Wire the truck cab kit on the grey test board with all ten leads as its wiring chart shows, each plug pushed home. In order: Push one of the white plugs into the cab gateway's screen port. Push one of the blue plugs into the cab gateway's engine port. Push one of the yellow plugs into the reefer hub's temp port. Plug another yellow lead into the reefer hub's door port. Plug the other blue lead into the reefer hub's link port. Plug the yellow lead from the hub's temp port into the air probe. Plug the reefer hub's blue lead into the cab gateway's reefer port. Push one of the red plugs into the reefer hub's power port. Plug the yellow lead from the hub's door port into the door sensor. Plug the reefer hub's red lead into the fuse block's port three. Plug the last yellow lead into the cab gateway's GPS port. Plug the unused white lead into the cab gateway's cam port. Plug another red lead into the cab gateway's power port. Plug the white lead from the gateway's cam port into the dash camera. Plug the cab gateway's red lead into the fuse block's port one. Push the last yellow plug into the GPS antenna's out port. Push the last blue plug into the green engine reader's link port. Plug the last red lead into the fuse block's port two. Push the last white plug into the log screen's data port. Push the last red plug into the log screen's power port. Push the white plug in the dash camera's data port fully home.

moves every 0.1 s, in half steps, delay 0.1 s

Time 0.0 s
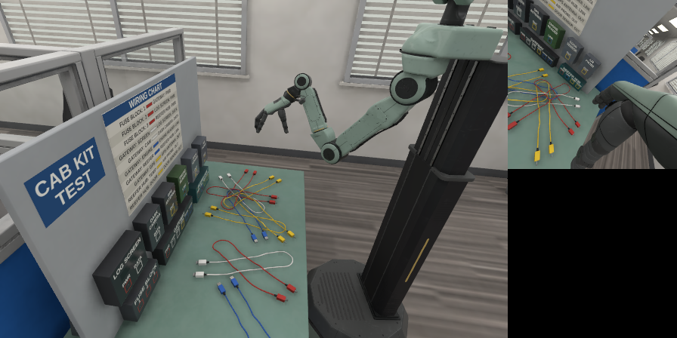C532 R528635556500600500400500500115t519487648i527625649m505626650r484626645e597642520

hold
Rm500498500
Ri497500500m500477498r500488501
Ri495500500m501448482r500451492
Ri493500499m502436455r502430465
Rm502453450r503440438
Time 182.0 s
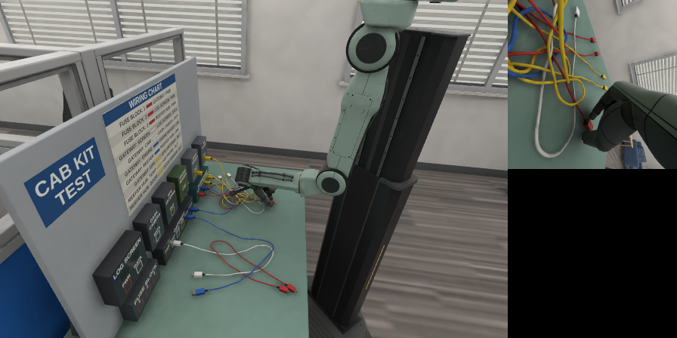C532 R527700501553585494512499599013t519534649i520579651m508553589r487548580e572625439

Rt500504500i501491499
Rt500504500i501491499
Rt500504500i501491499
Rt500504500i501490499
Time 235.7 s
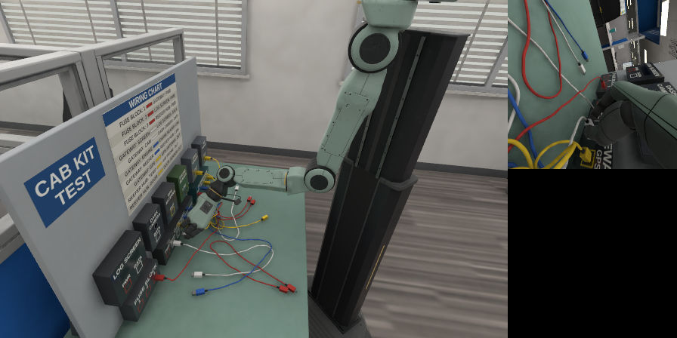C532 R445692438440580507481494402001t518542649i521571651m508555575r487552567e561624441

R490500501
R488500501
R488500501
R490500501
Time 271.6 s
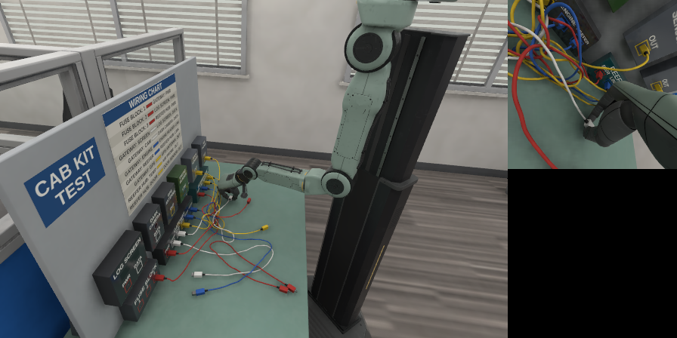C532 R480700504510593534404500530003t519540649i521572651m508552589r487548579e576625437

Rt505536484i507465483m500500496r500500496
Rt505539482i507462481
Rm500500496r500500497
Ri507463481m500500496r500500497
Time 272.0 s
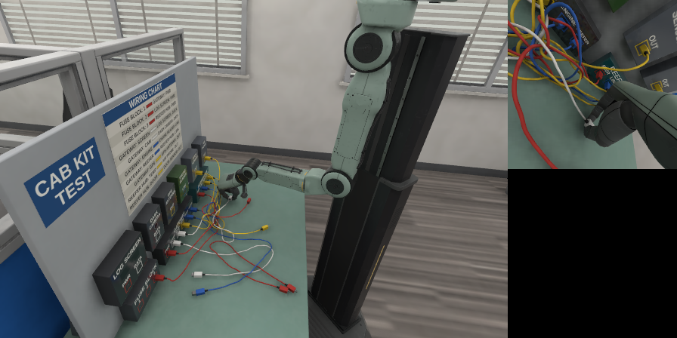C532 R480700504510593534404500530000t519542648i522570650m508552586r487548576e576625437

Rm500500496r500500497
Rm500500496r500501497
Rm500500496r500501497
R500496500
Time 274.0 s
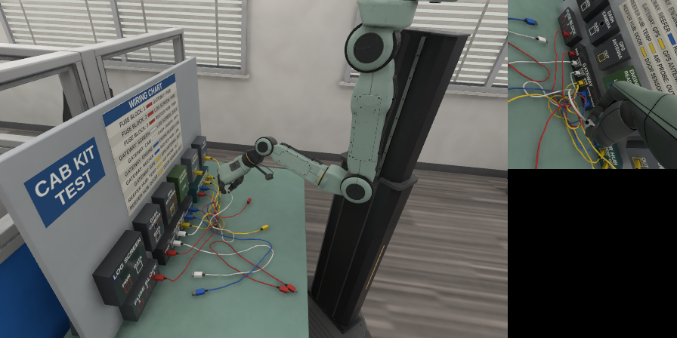C532 R479668474481592535409498458000t516543648i522570650m508554576r487552568e590624429

R486486435500464502500
R486486437502464502500
R486486437502464502500
R484486437500464504500
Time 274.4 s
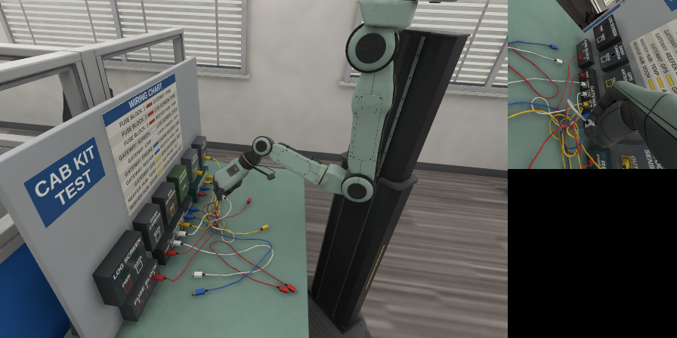C532 R476665460472591531424499435000t516543648i522570650m508554576r487552568e590624430

R482488439502464504500
R480490441502464506500
R478492441502466506500
R475492442504466506500
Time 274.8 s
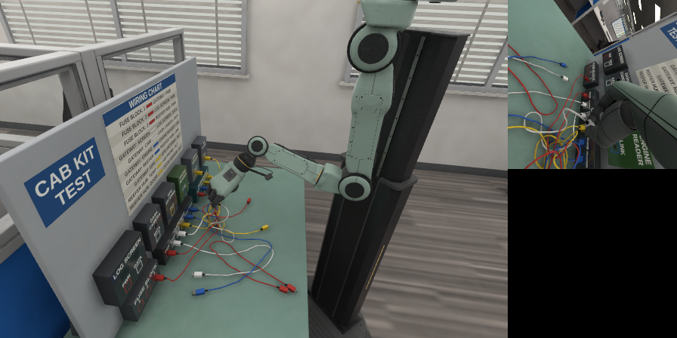C532 R472662446461589524444498417000t516543648i522570650m508554576r487552568e588625432

R473492442504464508500
R471492444503466510500
R467490444503466510500
R465488442504466508500
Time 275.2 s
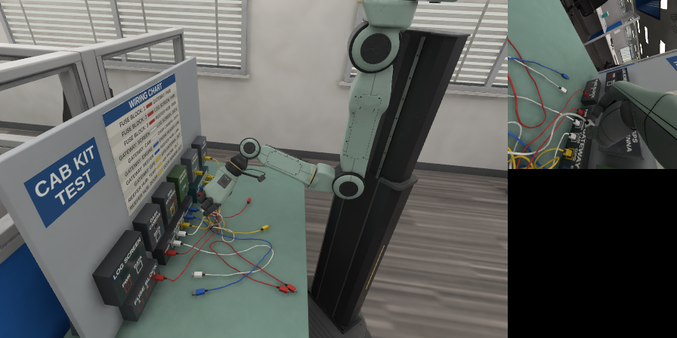C532 R465660433450585516468499405000t516543648i522570650m508554576r487552568e583625435

R458490433504474508500
R450494427502482506500
R448498425500490502500
R448500429
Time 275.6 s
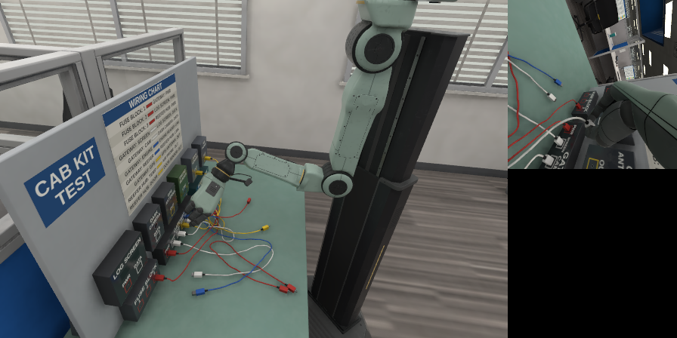C532 R455658418443582509485501401000t515543648i522570650m508554576r487552568e573625437

R453502441
R461504454
R468508468
R473508480
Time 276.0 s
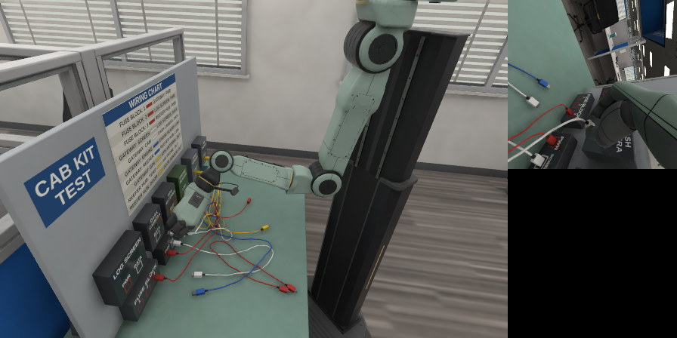C532 R445659405444582509486501401000t515543648i522570650m508554576r487552568e563624436

R485506491500500502500
hold
R500500500
hold
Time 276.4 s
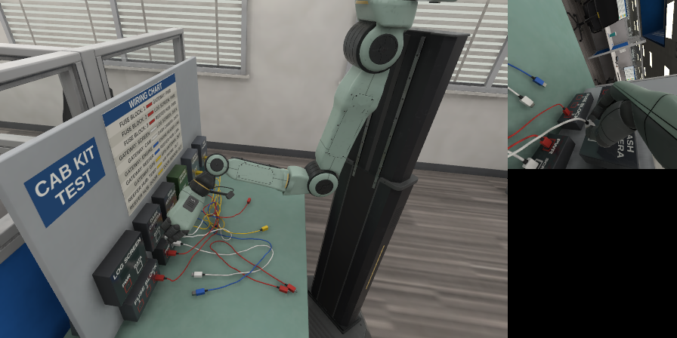C532 R442660403443582509486500401000t515543648i522570650m508554576r487552568e560624435

hold
hold
hold
hold
hold
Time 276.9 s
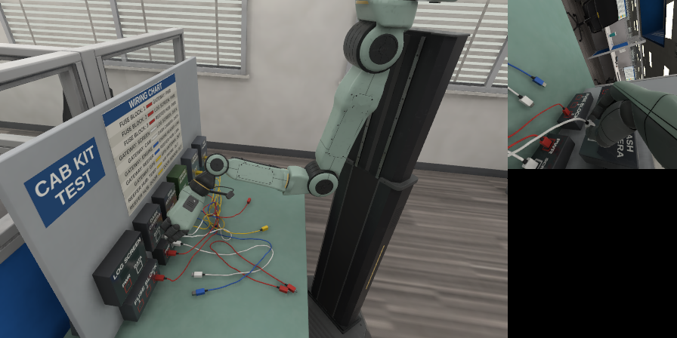C532 R442660404443582509486500401000t515543648i522570650m508554576r487552568e560624435

hold
hold
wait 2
Rt510538483i507463481
hold
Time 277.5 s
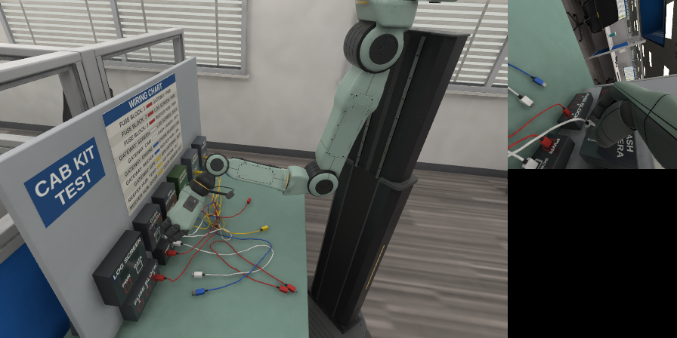C532 R442660404443582509486500401000t515543648i522570650m508554576r487552568e560624435

R500500500494504500500
R498502502486512499500
R498504502482518499500
R500504502482518499500
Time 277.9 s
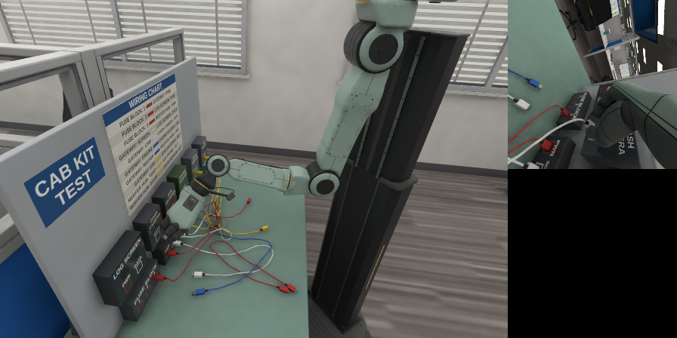C532 R442660404444582507481495402000t515543648i522570650m508554576r487552568e561624436

R500502502486514501500
R498502502490510501500
R498502500494506500500t512537483
R500502500496502500500
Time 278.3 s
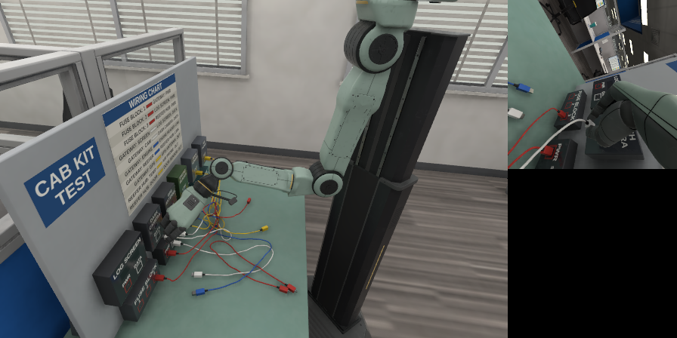C532 R442661404444583504470484406000t515543648i522570650m508554576r487552568e564624436

hold
R500500500
hold
hold
hold
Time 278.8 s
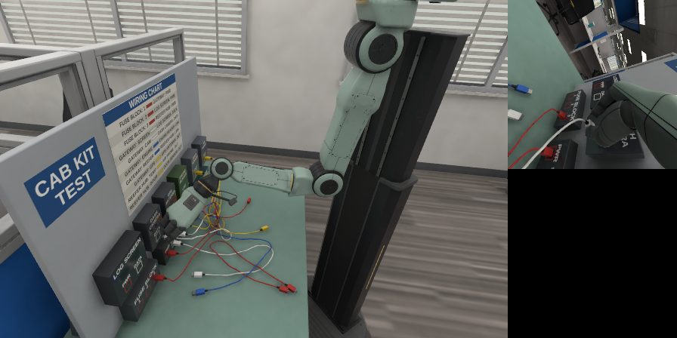C532 R442661404444583503470483406000t516543648i522570650m508554576r487552568e564625436

hold
hold
hold
hold
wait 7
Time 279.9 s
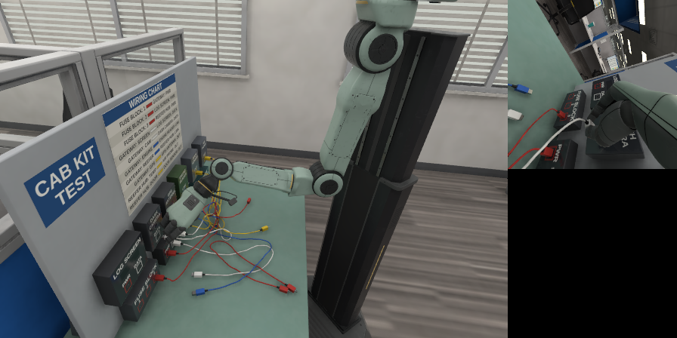C532 R441661404444583503470483406000t516543648i522570650m508554576r487552568e564625436

hold
R496498500498504496500
R492494502498506492500
R490496501
R488498501
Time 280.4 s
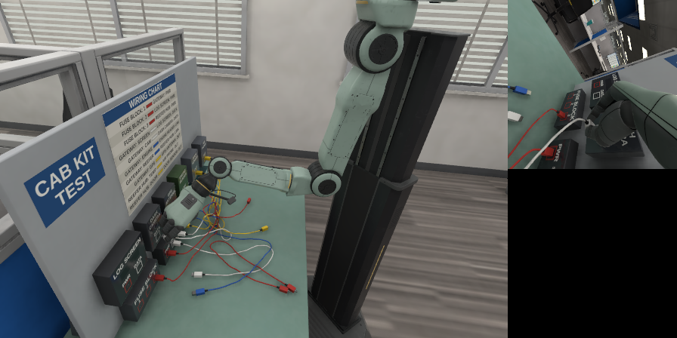C532 R440661404447585504467483407000t516543648i522570650m508554576r487552568e562624436

R490500501
R490498501
R490500501
R490500501
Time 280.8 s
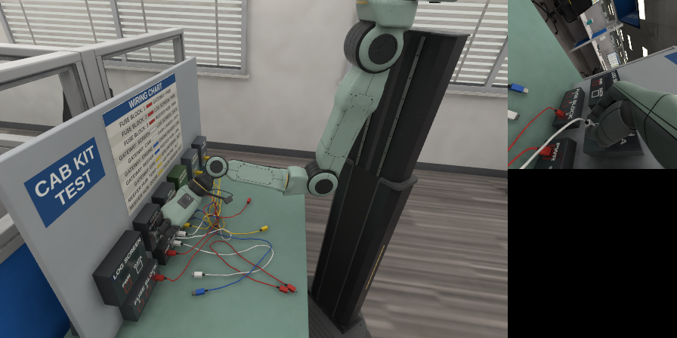C532 R438661404448585504467483407000t516543648i522570650m508554576r487552568e560624436

R492500502
hold
hold
R490500503500494500500
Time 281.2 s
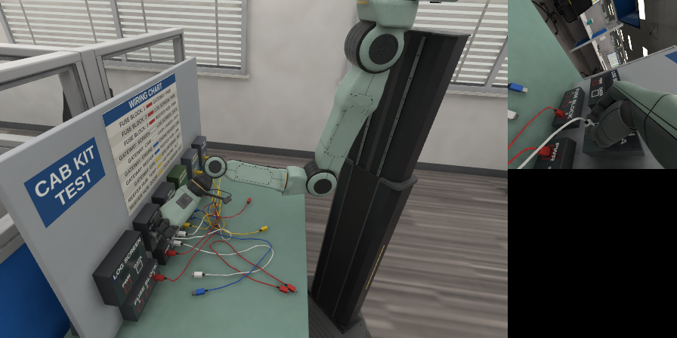C532 R437661404448585503467483407000t517543648i522570650m508554576r487552568e559624436

R486502505500486500500
R484502507500484500500
R484504507500486500500
R480502507
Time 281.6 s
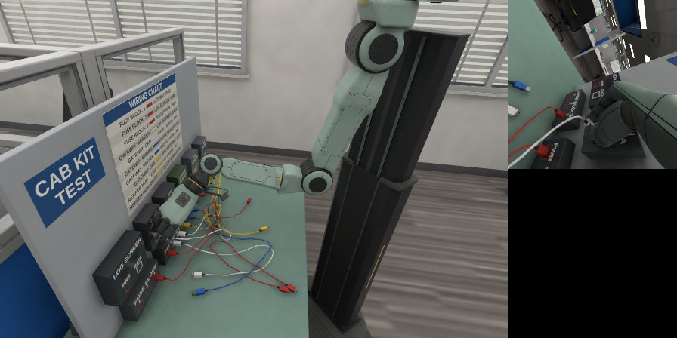C532 R437661405448585498476483404000t519543648i523570650m508554576r487552568e555623436

R478502507
R478502507t505538483
hold
hold
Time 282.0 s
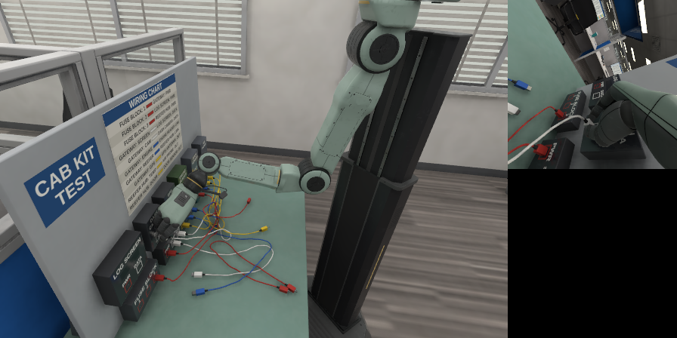C532 R436661405448585497479483404000t519543648i523570650m508554576r486552567e553623437

hold
R494500502500510500500
R504498496498518498500
R506498496
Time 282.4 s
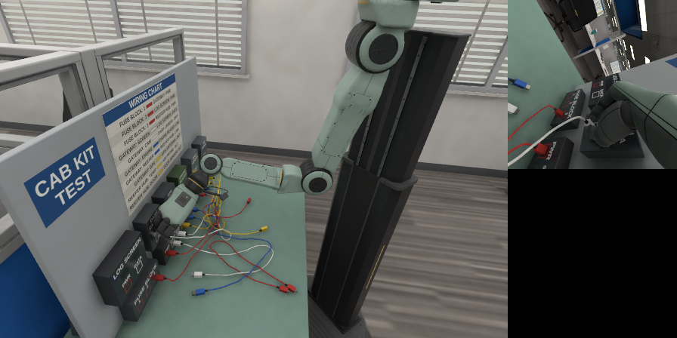C532 R436661405447585500474484405000t517543648i522570650m508554576r486552568e555623437

R504498500500504498500
hold
hold
R502498498
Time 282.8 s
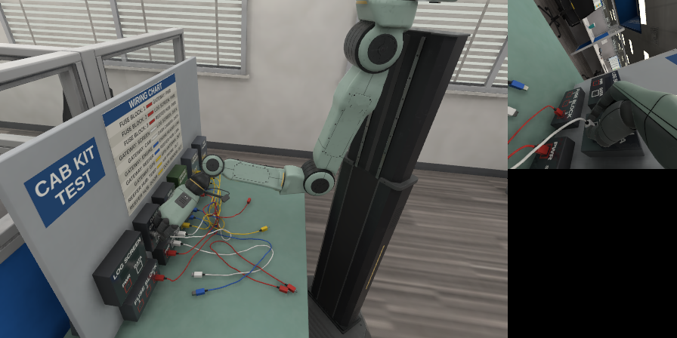C532 R436661405447585502471484406000t515543648i522570650m508554576r486552568e557623436

R502498500
Rt511538483i507462481
hold
Rt508529488i505471487
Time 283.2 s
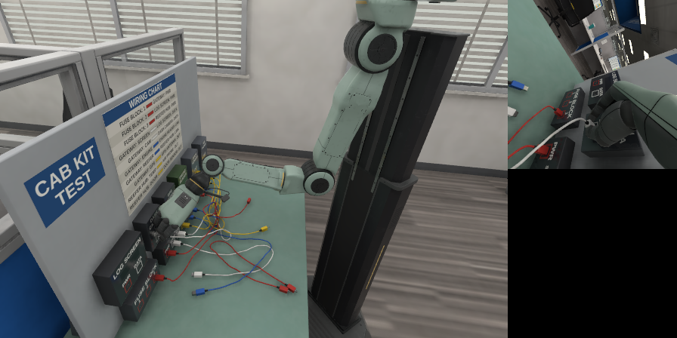C532 R436661405447585502471484406000t515543648i522570650m508554576r486552568e557623436

Rt503510497i502489496
Rt500499500i501500500
Ri501500500
Ri500501500
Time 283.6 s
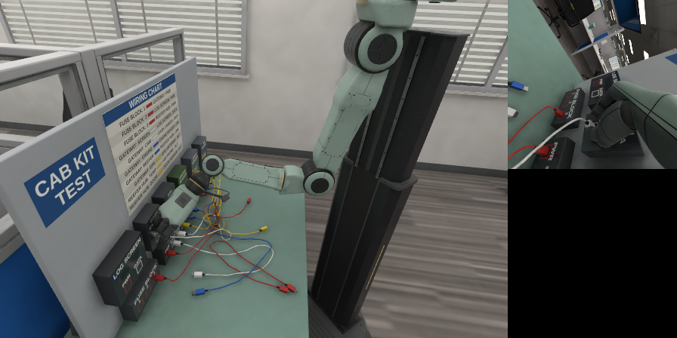C532 R437661405448585501471484406003t515541648i522572651m508554576r487552568e557623436

R502500500t501500500
Rt501498499i500502499
Rt502493500i499506499m500499503r500498503
Rt504490500i498509499m500498505r500497507
Rt503494501i498506500m500499509r500497508
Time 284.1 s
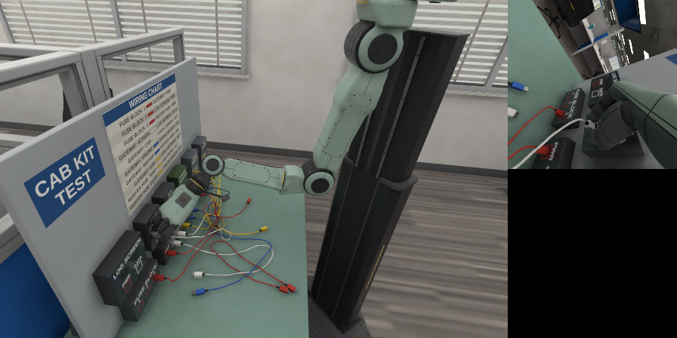C532 R437661405448585501471484406009t516536648i522576650m508553578r487551569e557623436

Ri499502500m500501506r500498507
Rt501501500m500500504r500500506
R500496500m499500503r500500504
R506482498i500499500m499500503r500500504
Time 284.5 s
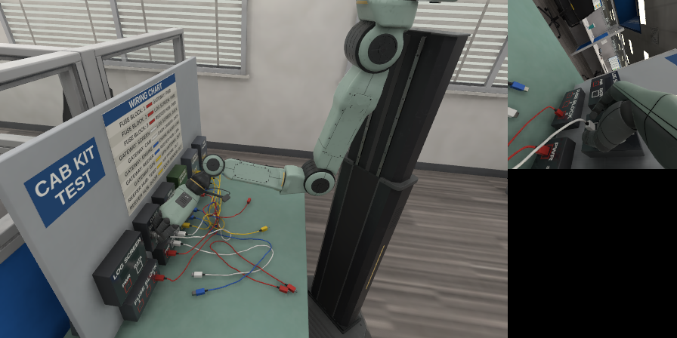C532 R437661405448585501471484406015t519532649i520581650m508553585r487548578e557623436

R516468497r500500503
R530458496m500500503r500500501
R542452495r500500499
R543456493
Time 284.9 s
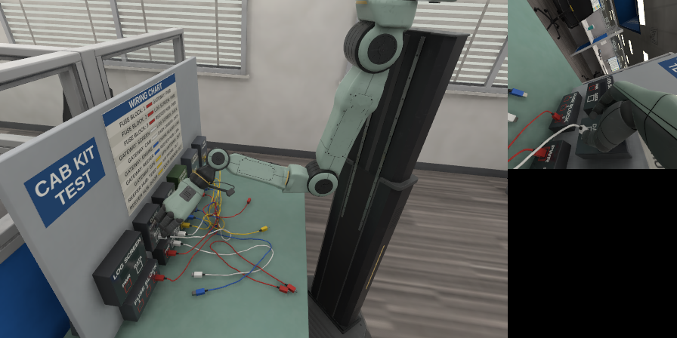C532 R442653404448585501471484406014t519533648i520580650m508552588r487548581e560624436

R534466494
R518484497
hold
R498500500
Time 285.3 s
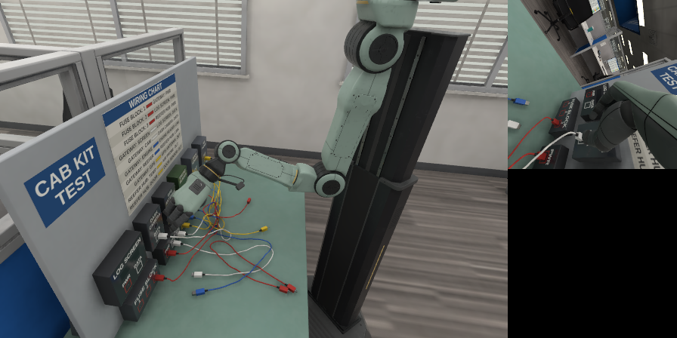C532 R448647403448585501471484406014t519533648i520580650m508552589r487548580e566625436

hold
hold
R547496493t501499500i500501500
R589494489500502500500
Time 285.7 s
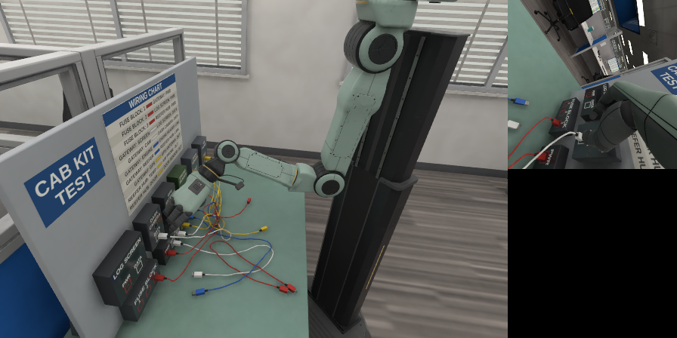C532 R449647403448585501471484406014t519533648i520580650m508552589r487548580e565625436

R600500504500508498500
R589506525500514494500t500499500
R563516554503522488500
R535522576503530484500
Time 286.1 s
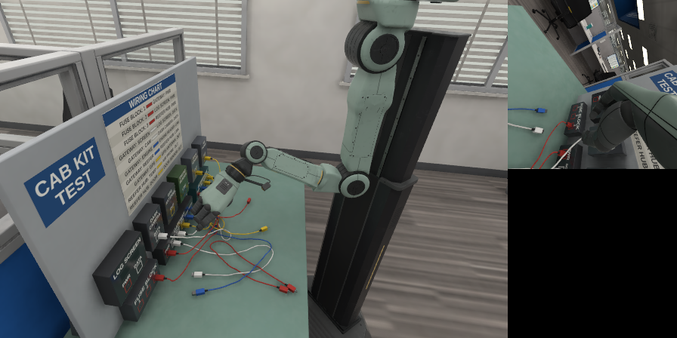C532 R468647404450586504465484408015t520532648i520581650m508552589r487548580e585625437

R523526584503532484500
R523526586505534484500
R523524586507536484500
R521524585507536486500
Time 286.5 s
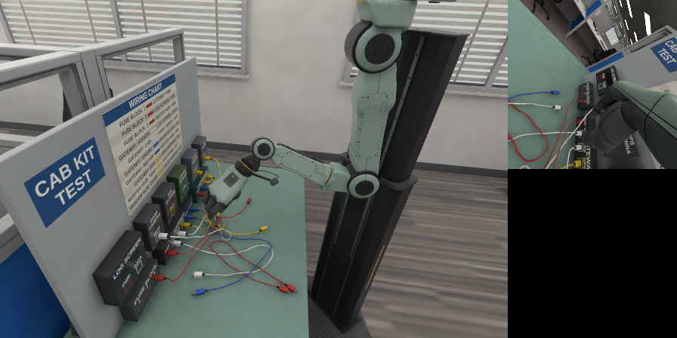C532 R476653425464592518440492420016t520532648i520581650m508552589r487548580e593624435

R517526585507536488500
R515528585507536490500
R515530585508536492500
R517528585508538492500
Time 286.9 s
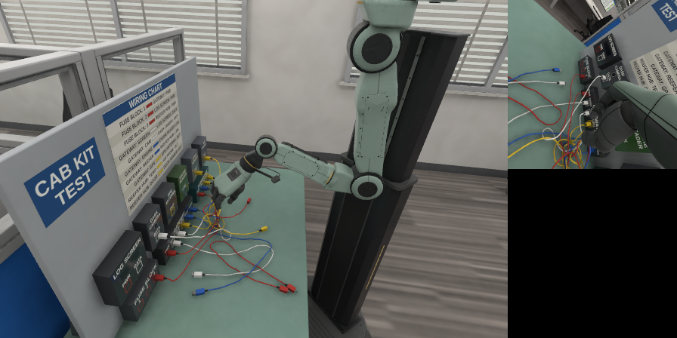C532 R480659444478593529421500439016t520532648i520581650m508552589r487548580e596623433

R519526583508538494500
R519528581510536499500
R521530579512536499500
R523528578512538499500
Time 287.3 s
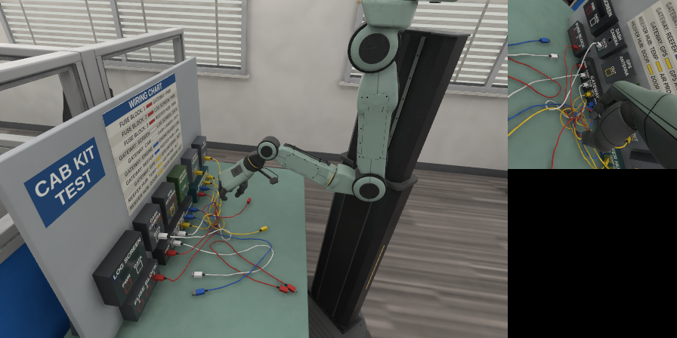C532 R485665463490592539407506464016t520532648i520581650m508552589r487548580e598623430

R526528576512538501500
R528528574512536503500
R528528572514536503500
R530528572516534503500
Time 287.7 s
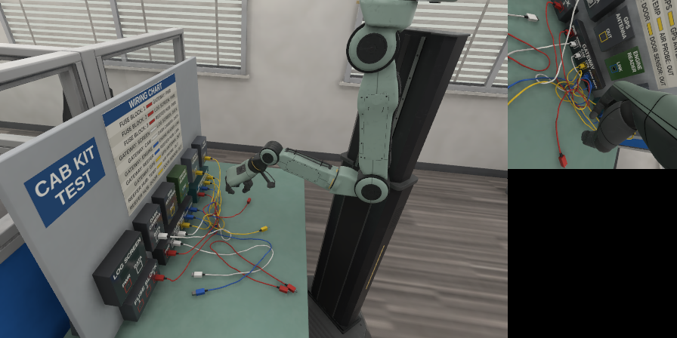C532 R492671480502589546401506491016t520532648i520581650m508552589r487548580e599622427

R532528570514534505500
R530528568514534505500
R528530562514530505500
R525532552512524505500
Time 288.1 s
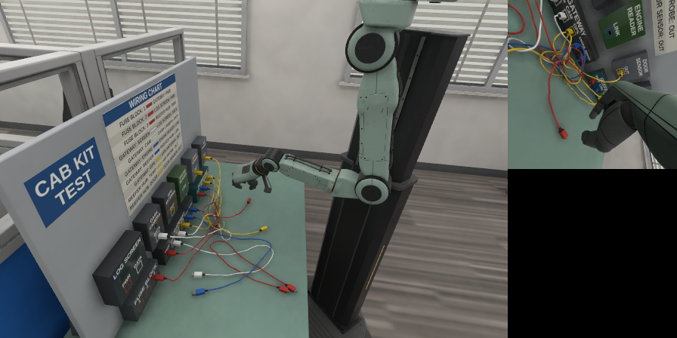C532 R499677495512584553402503518016t520532648i520581650m508552589r487548580e599622425

R518540531508516502500
R509542515
R502528506504502500500
hold
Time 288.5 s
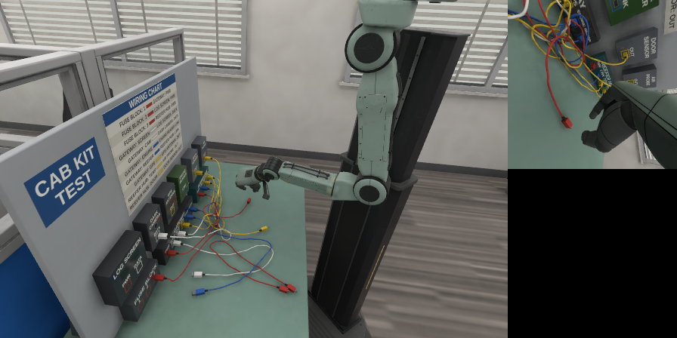C532 R502685501516582555404500527016t520532648i520581650m508552589r487548580e598622425

hold
hold
hold
R502526496
R506552494500502500500
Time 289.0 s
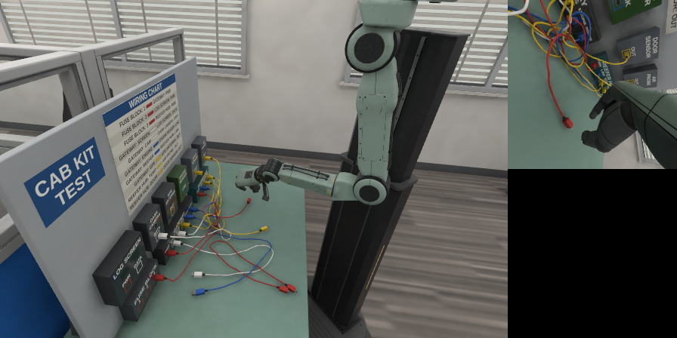C532 R502686501515582556404499527016t520532648i520581650m508552589r487548580e598622425

R506554496
R502544496
R502532498
R502522498
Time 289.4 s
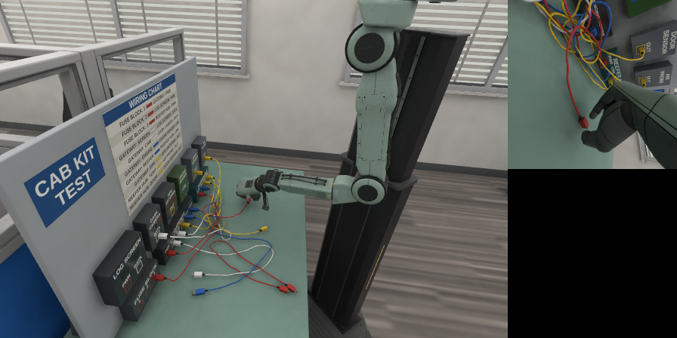C532 R503696501516582555404500528016t520532648i520581650m508552589r487548580e597623426

R506512498
R510504497
R512498497
R510494497
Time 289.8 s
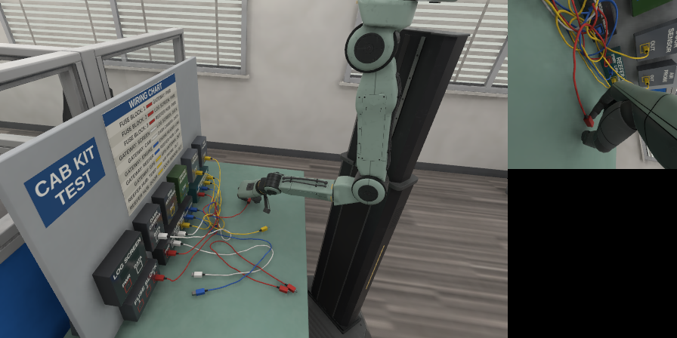C532 R505700500516582555404500528016t520532648i520581650m508552589r487548580e597622425

R510492497
R510494497
R510496497
R510494499
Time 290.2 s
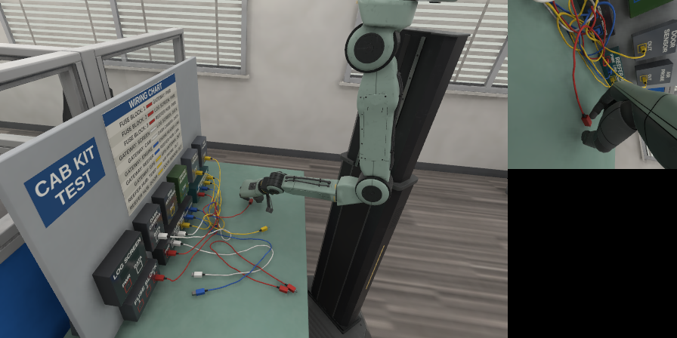C532 R507698499516582555404500528016t520532648i520581650m508552589r487548580e600622424

R508486498
R502478498
R490468499
R482464503
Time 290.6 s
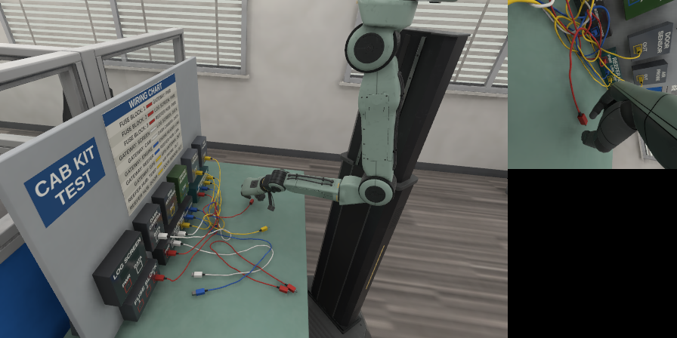C532 R508694499516582555404499528016t520532648i520581650m508552589r487548580e602621423

R486476503
hold
hold
hold
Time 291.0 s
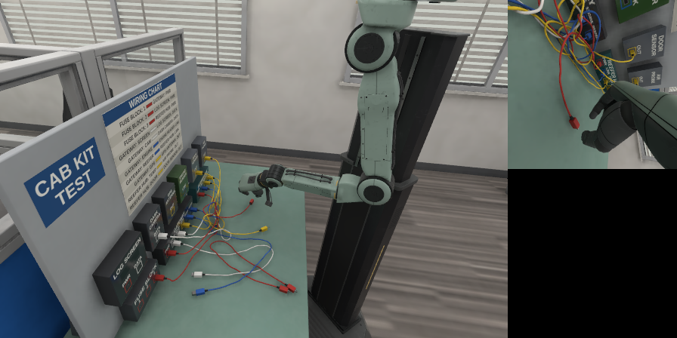C532 R506690499516582555404500528016t520532648i520581650m508552589r487548580e601621424

hold
R496516496500506500500
R494532494500510500500t500505499i500495499m500500499r500500499
R496536496500508500500t500501500i500499500m500500501
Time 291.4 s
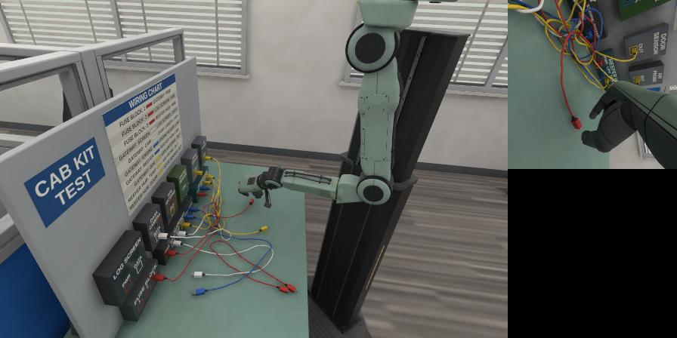C532 R505693499518582555405500531016t520532648i520581650m508552589r487548580e600622424

R498534498t500503500i500497500m500500501
R500528498t500509498i501491498m500500497r500501497
R500520500t500500501i500499500m500501500r500500501
R500510500t500497501i500503501m500500501r500500501
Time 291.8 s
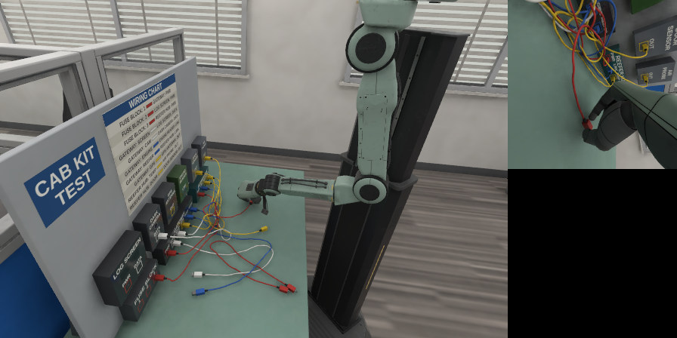C532 R505700498519582554406500534006t520538647i521574649m508552588r487549578e598622427

Ri499506501m500500502
hold
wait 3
Rt500505500i500498500
Rt500506500i500496500
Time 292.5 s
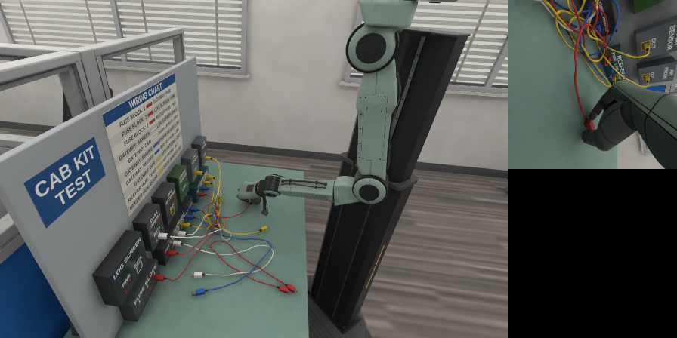C532 R505700498519582554406500533013t519533649i520579650m508553590r487548579e598623427

Rt500506500
Rt500505500i500496500
Rt500505500i500496500
Rt500505500i501496500
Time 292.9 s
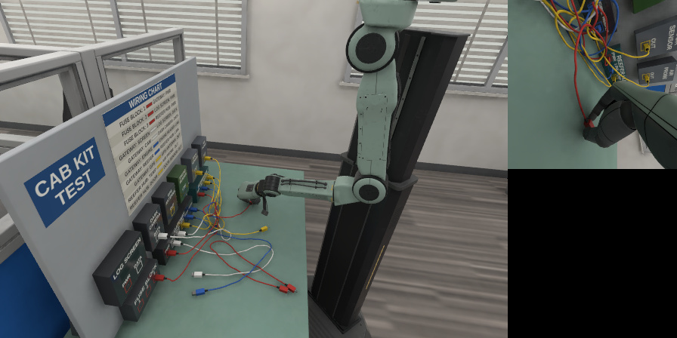C532 R505700498519582554406500533005t519540649i521576650m508552590r487548579e598623427

Rt500505500i501495500
Rt500505500i501495500
Rt501506498i501493498
Rt502520492i503479492m500500497r500500497
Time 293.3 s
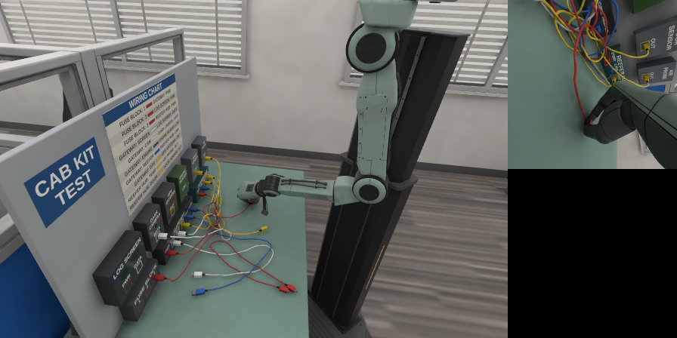C532 R505700498519582554406499533000t519544649i521573651m508553590r487548579e598622427

Rt504533484i506467484m500499496r500500496
Rt503529487i505472487
Rt503521491i504478491m500500496r500500497
Rt503525489i503475489m500500496r500500497
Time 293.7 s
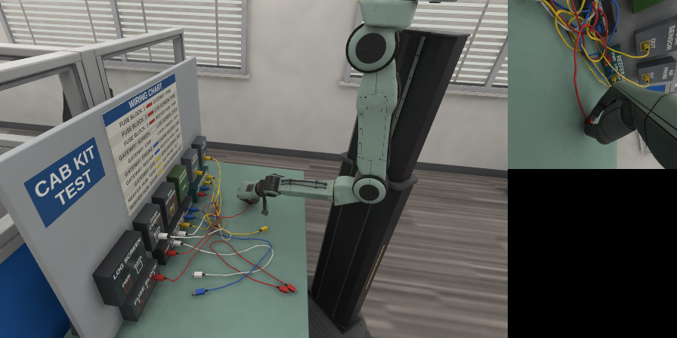C532 R505700498519582554406499533000t519546648i523571650m508552586r487548576e598622427

Rt505528488i502472487m500500496r500500497
Rt506528488i505473488m500500496r500501497
Rt506529488i505472488m500500496r500501497
Rt506533485i503469485m500500496r500501497
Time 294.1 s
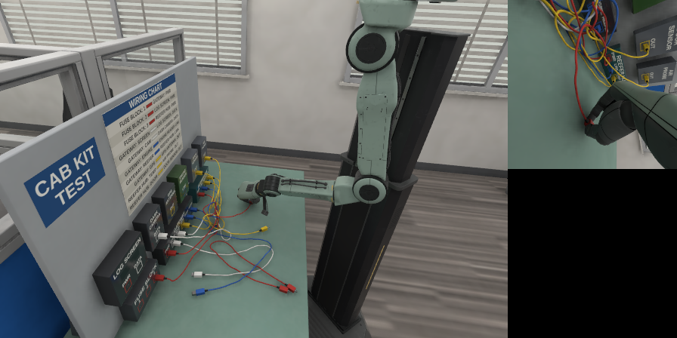C532 R505700498519582555406499533000t518546648i524571650m508552581r487549572e598622427

Rt507536483i504466483r500501497
R500494500m500501498
R496474500t508536483r500501498
R486452495498496498500t508530487i505472488m500501498r500501498
